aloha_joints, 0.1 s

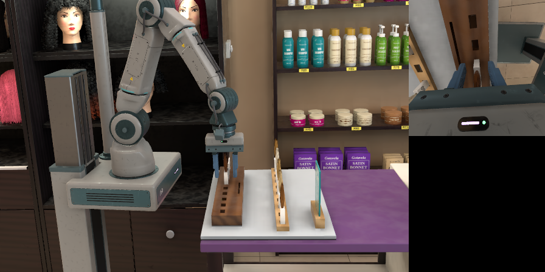R joints -4 13 -26 132 9 36 -123, 394 -117 77, 0 -1 -100, -99 -10 0, 44. Torso joints 545. Base. Camera 659 -1633 632, -20 94 -27, 98 20 -5
[-0.076, 0.224, -0.448, 2.300, 0.148, 0.636, -2.152, 0.40, 0.545, 0.000, 0.000, 0.000]

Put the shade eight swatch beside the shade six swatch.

[-0.080, 0.216, -0.450, 2.298, 0.142, 0.645, -2.145, 0.40, 0.545, 0.000, 0.000, 0.000]
